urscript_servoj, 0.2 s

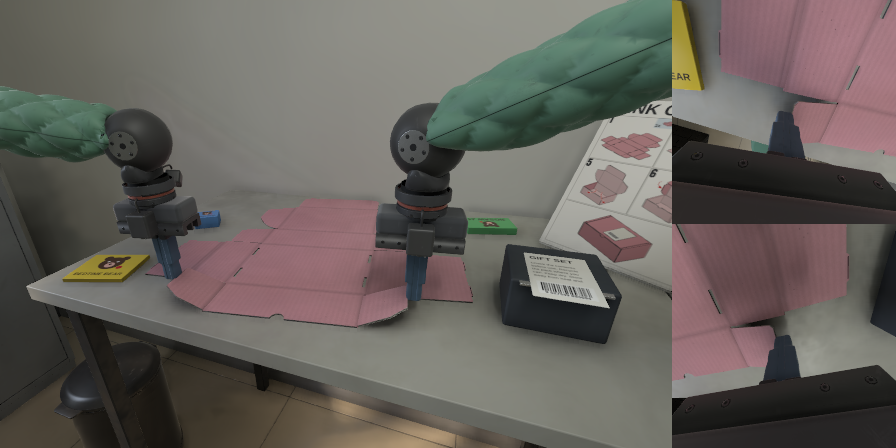R joints 102 46 -124 118 86 -63 66, 658 -195 39, 0 2 -100, 8 -100 -2, 0. L joints 83 52 -100 122 77 -78 77, 625 190 38, 0 -2 -100, 9 -100 2, 0. Torso joints 659. Base. Camera 224 -213 321, 88 27 -39, 28 -96 -3
servoj([1.7828, 0.8010, -2.1561, 2.0580, 1.4999, -1.0987, 1.1483]) # right
rq_move(255) # right
servoj([1.4440, 0.9085, -1.7509, 2.1320, 1.3488, -1.3532, 1.3400]) # left
rq_move(255) # left
set_torso([0.659])
set_base([0.000, 0.000, 0.0000])

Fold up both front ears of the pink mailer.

servoj([1.7953, 0.7820, -2.1261, 2.0682, 1.5332, -1.1109, 1.1642]) # right
rq_move(254) # right
servoj([1.4584, 0.8800, -1.7249, 2.1353, 1.3794, -1.3673, 1.3610]) # left
